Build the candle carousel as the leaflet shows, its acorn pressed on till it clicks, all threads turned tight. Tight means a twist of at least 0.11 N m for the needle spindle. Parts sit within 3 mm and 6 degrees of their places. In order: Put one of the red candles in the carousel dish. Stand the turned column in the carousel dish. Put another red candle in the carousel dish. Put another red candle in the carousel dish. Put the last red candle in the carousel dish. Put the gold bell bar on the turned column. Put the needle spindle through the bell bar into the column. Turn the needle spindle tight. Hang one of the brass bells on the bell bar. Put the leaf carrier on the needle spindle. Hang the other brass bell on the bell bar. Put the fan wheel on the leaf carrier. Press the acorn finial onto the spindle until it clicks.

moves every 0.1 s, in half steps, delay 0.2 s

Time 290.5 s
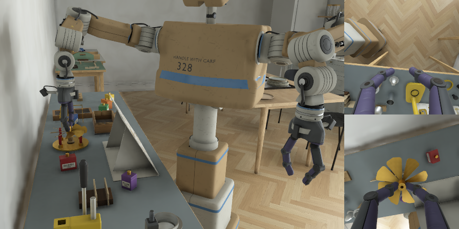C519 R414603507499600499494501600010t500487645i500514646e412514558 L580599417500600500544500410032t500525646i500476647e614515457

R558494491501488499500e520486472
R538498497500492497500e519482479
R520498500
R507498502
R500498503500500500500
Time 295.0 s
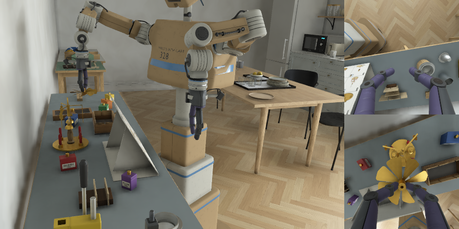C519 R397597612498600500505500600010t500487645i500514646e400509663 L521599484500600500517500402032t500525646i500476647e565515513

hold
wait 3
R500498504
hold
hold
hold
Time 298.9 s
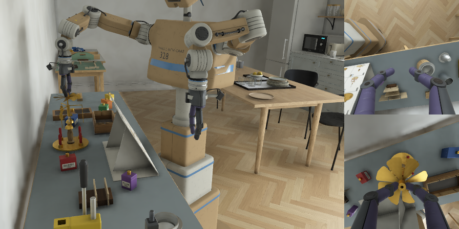C519 R377603613498600499505501600010t500487645i500514646e399514661 L521599484500600500517500402032t500525646i500476647e565515513

hold
R503512502
R502528504
R502536504
R502532504
R503518502e496524495
Re498516496
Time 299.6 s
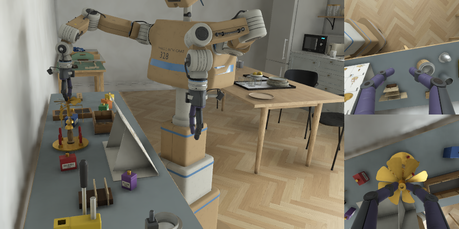C519 R377610613499600499505501600010t500487645i500514646e398518660 L521599484500600500517500402032t500525646i500476647e565515513

R502498504
hold
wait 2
Rt500509496i500486494
Rt500499500i500499500
Rt500498500i500502500
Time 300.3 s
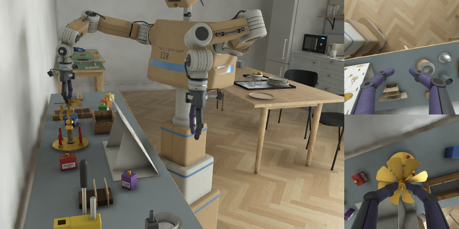C519 R377611613498600499505501600010t500487645i500514646e398520660 L521599484500600500517500402032t500525646i500476647e565515513

Rt500496500i500504500
Rt500494500i500506500
Rt500493500i500507500
Rt500493501i500507501
Ri500506501
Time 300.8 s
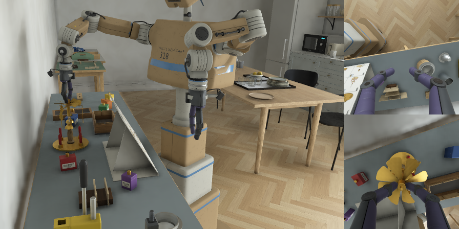C519 R377611613498600499505501600017t500483645i500517646e398520660 L521599484500600500517500402032t500525646i500476647e565515513

R501492503i500505501 L502498508
R501480503t500498500i500503501 L501502519
R506464506t500505499i500494499 L501508533e506494501
R515450511t500511496i500484495 L502516548e509496501
R524452519501498498500t500509497i500487496 L502520552
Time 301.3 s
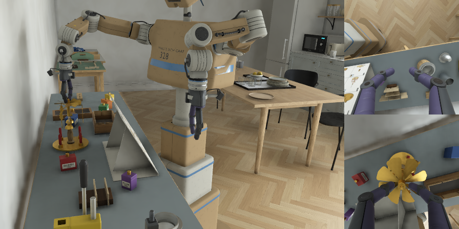C519 R377608613498600499505501600031t500476646i500524647e398518661 L521600487500600500517500402032t500525646i500476647e567515513

R531464525t500501499i500497499 L501520549
R532478528501498498500t500492502i500510503 L502516540
R528490523t500490503i500513504 L501508531
R517496515t500493502 L502502520
R509498508501500498500i500505501
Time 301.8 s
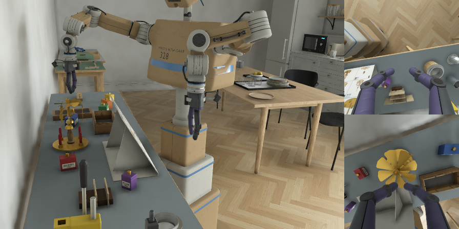C519 R383600618499600499504501600015t500482644i500514644e398513668 L521605497500600499517499402032t500525646i500476647e570516513

hold
hold
hold
B496500499
B486500495
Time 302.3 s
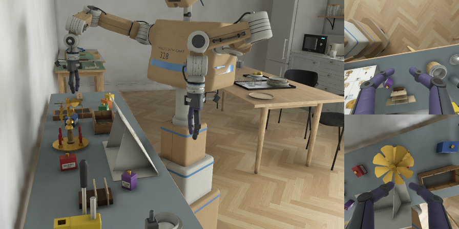C519 R385600619500600500503500600032t500475646i500524647e397513669 L521606499500600500517500402032t500525646i500476647e570516513

B472501490
B458502485
B448502481
B442502479
B439502478
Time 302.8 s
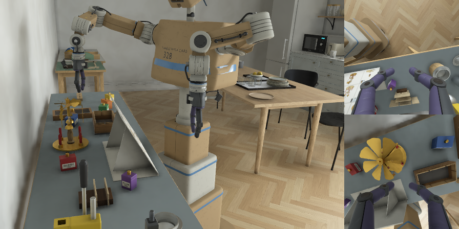C519 R394600633500600500507500600032t500475646i500524647e411513687 L526605509500600500514500401032t500525646i500476647e578516522

B440503478
B447502480
B458501485
B470501490
B485501494
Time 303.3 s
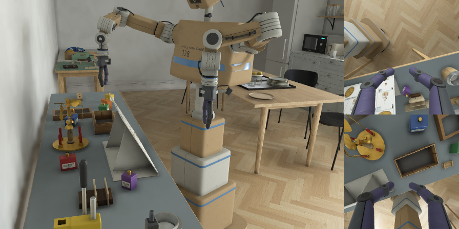C519 R414599662500600500513501599032t500475646i500524647e431513709 L537605528500600500507500400032t500525646i500476647e587516536

B496497495
B499489492
B498480485
B496472478
B495465471
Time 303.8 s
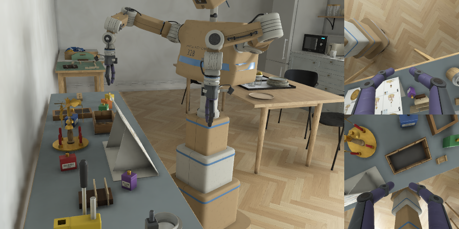C519 R418600672500600500517500599032t500475646i500524647e437513723 L536606534500600501504501400032t500525646i500476647e584516543

B493457465
B492450459
B491445455
B489440451
B488435448
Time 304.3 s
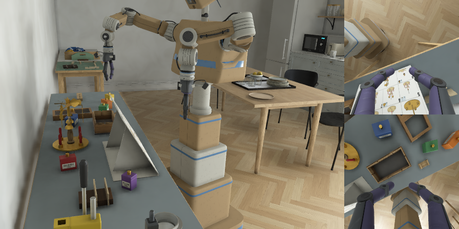C519 R410599704500600500527500596032t500475646i500524647e434513750 L514606555500600500493500400032t500525646i500476647e564516556

B487432445
B487433445
B487431444
B487432444
B488434446
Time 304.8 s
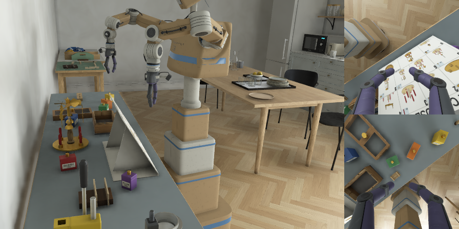C519 R404600762500600500545500589032t500475646i500524647e437513802 L478605595500600500475500403032t500525646i500476647e528516587

B489437449
B489442453
B490447457
B492453462
B493460467
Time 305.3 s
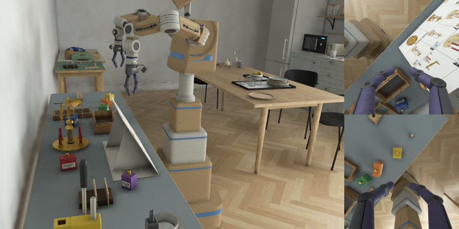C519 R410600824500600500562500578032t500475646i500524647e451513860 L448605646500600500455500410032t500525646i500476647e494516630

B495468474
B497477482
B498485489
B499493494
B503499498
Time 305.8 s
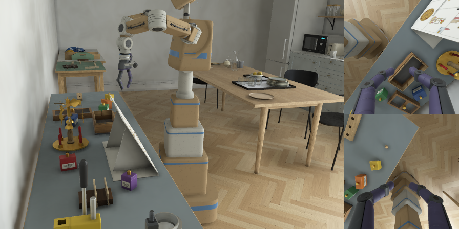C519 R417600851500600500569501572032t500475646i500524647e459513880 L438605671500600500447500415032t500525646i500476647e484516648

B511502499
R500498500 B519502498
B526503497
B531503497
B537503496
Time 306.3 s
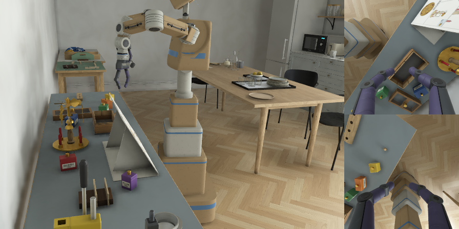C519 R413599853500600500570500571032t500475646i500524647e454513881 L432606673500600500446500416032t500525646i500476647e474517650

B540503495
B542504494
B541504495
B538503495
B534502495
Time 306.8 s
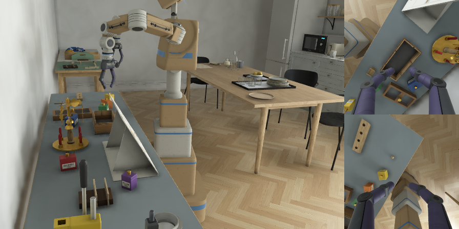C519 R396600852500600500571500570032t500475646i500524647e440513880 L413605671500600500445500417032t500525646i500476647e457516647

B530502496
B523502497
B516502498
hold
hold
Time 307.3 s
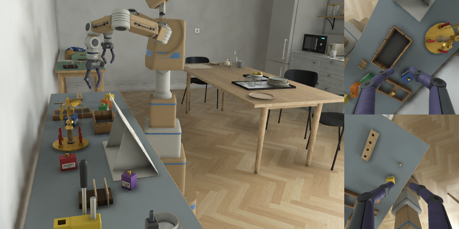C519 R380600852500600500572500569032t500475646i500524647e424513879 L393606670500600500443500418032t500525646i500476647e437516645

hold
hold
hold
hold
hold
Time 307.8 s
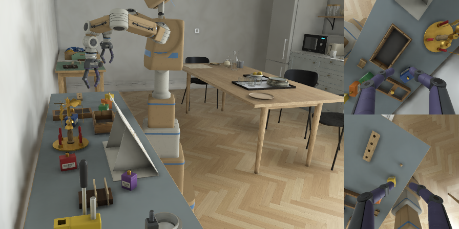C519 R380599851500600500572500569032t500475646i500524647e424513878 L393605670500600500443500418032t500525646i500476647e437516645

hold
R504514501
R502534500500498500500
R500558500
R500576500500496500500
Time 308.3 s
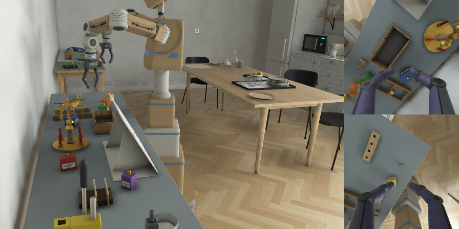C519 R380601851500600500572500569032t500475646i500524647e424514878 L393605670500600500443500418032t500525646i500476647e437516645

R500590500
R502596500500496502500
R502602500500494502500
R502602501499494502500
R500598502499494502500
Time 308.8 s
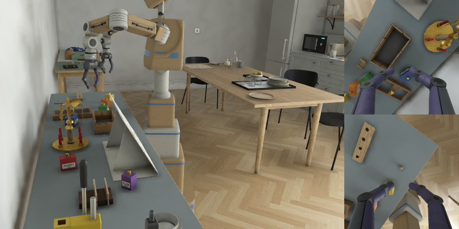C519 R379624851501600500570499571032t500475646i500524647e418529875 L393606670500600500443500418032t500525646i500476647e437516645

R502594500
R502586500500496502500
R502570500
R500550500499498502500
R500532500499498502500
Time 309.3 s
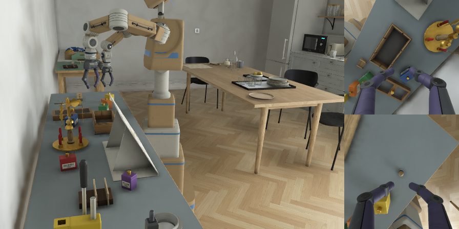C519 R379649851501600500567499574032t500475646i500524647e415544870 L393606670500600500443500418032t500525646i500476647e437516645

R502516500
hold
hold
hold
hold
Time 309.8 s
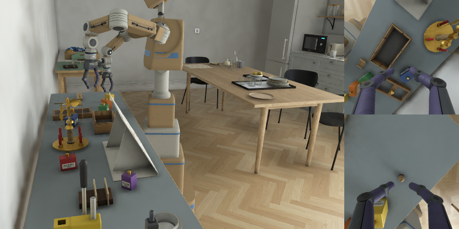C519 R379656851500600500566500575032t500475646i500524647e415547868 L393606670500600500443500418032t500525646i500476647e437516645

hold
R502496500
hold
R502496500
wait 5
R502510501
R502522501
R502532501
R504534499
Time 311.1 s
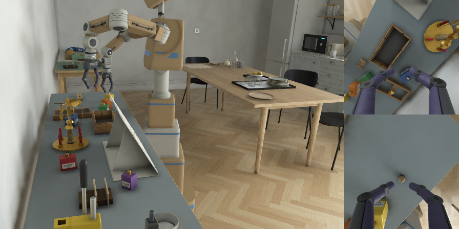C519 R378658851500600500566500575032t500475646i500524647e415549867 L393606670500600500443500418032t500525646i500476647e437516645

R502530500
R502524501
R504514499
hold
hold
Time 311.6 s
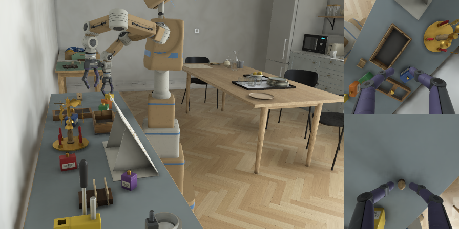C519 R378666851500600500566500575032t500475646i500524647e415555864 L393606670500600500443500418032t500525646i500476647e437516645

R502496501t500505500i500495500
hold
Rt500505500i500495500
Rt500505500i500495500
Rt500505500i500495500
Rt500505500i500495500
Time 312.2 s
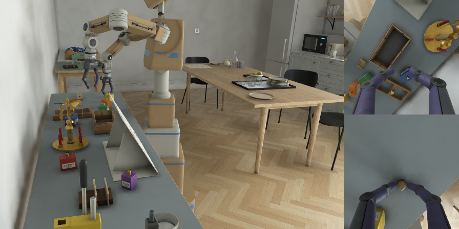C519 R378666851500600500566500575023t500480646i500520647e415555864 L393606670500600500443500418032t500525646i500476647e437516645

Rt500505500i500495500
Rt500504499i500494498
Rt500511495i500482492
Rt500518490i500471484
Rt500520489i500469483
Rt500520490
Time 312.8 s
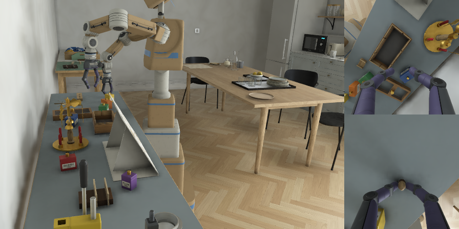C519 R378666851500600500566500575011t500486646i500514646e415555864 L393606670500600500443500418032t500525646i500476647e437516645

hold
hold
R502480501
R502460500
R501436496
R500420494
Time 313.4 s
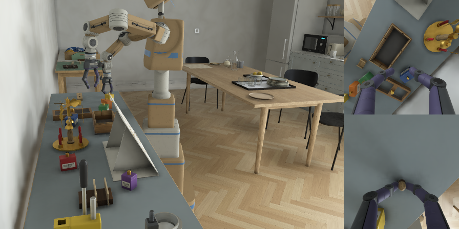C519 R378665851500600500566500575011t500487645i500514646e415554865 L393606670500600500443500418032t500525646i500476647e437516645

R498404492
R496396491
R495392489501502498500
R495392487
R495396487
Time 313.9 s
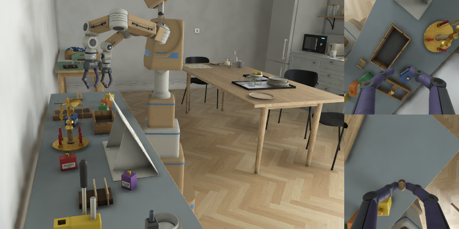C519 R377641849499600500566501575011t500487645i500514646e416536872 L393606670500600500443500418032t500525646i500476647e437516645

R495396487
R494396485
R494398485
R494408485
R495424487e500448475
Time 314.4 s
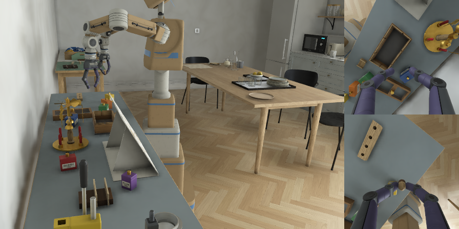C519 R375617846499600500567500574011t500487645i500514646e417524873 L393606670500600500443500418032t500525646i500476647e437516645

R497446488
R498464490
R499482494
hold
hold
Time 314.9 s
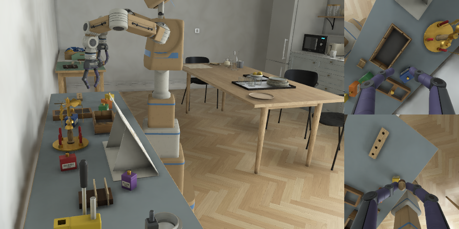C519 R373600843500600500567500574011t500487645i500514646e418513869 L393606670500600500443500418032t500525646i500476647e437516645

hold
hold
hold
R504500501
hold
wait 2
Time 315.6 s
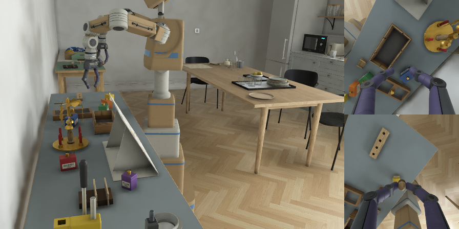C519 R373600843500600500567500574011t500487645i500514646e418513869 L393606670500600500443500418032t500525646i500476647e437516645

B497500500
B486499502
B471497504
B458495505
B448495507
B442494508
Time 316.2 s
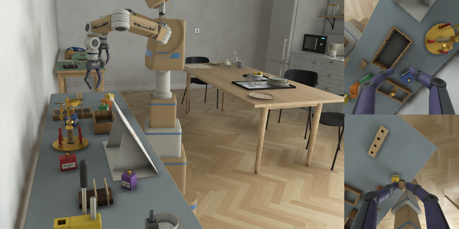C519 R380600843500600501566499575011t500487645i500514646e428513871 L401606670500600500444500417032t500525646i500476647e449516646

B441494507
B444494507
B454495506
B466497505
B481499502
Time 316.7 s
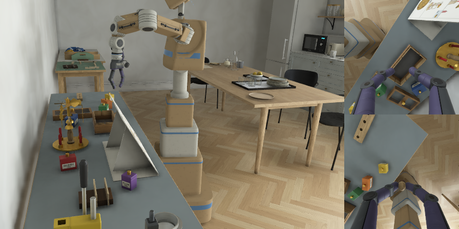C519 R406599845500600500564500576011t500487645i500514646e449513872 L430605673500600500446500416032t500525646i500476647e475516649

B494502503
B500509508
B503518515
B504528523
B504537530
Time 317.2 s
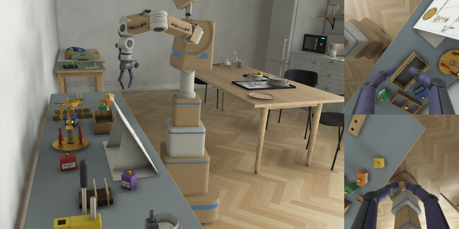C519 R412600842501600500563500578011t500487645i500514646e455513867 L441606671500600500448500415032t500525646i500476647e487516646

B504546538
B504553544
B505558549
B505564554
B505568557
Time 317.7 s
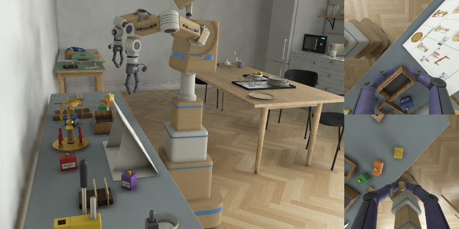C519 R405600803500600500552500585011t500487645i500514646e443513831 L456605637500600500459500409032t500525646i500476647e507516616

B505572560
B505572560
B504573561
B504570558
B504567556
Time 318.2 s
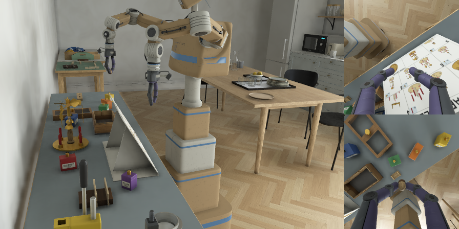C519 R405600739500600500533500594011t500487645i500514646e436513775 L489606587500600500479500402032t500525646i500476647e544516578

B505564553
B504560549
B504553544
B504546538
B503537531
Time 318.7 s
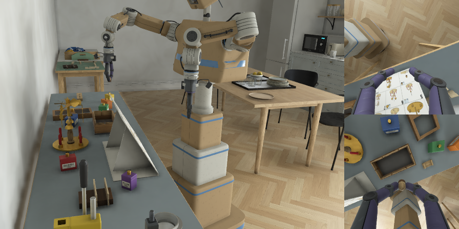C519 R415599687500600501516499599011t500487645i500514646e438513733 L524606552500600500497500400032t500525646i500476647e575516556

B502528524
B502518515
B501509508
B503502503
B508499503
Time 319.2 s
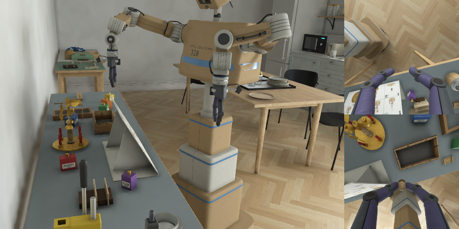C519 R425599657500600501505499600011t500487645i500514646e443513705 L549605535500600500507500400032t500525646i500476647e598516543

B515499505
B522499507
B529499509
B534499512
B537500513
